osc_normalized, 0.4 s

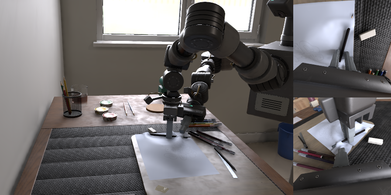R 307 385 27, -10 87 -49, 99 11 0, 0. L 331 446 26, 0 0 -100, 46 -89 0, 18. Camera -126 1285 469, 53 -79 -31, -82 -57 4

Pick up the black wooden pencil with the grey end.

[0.000, 0.000, 0.000, 0.000, 0.000, 0.000, 1.00, -0.002, -0.001, 0.002, 0.000, 0.000, 0.000, 0.83]
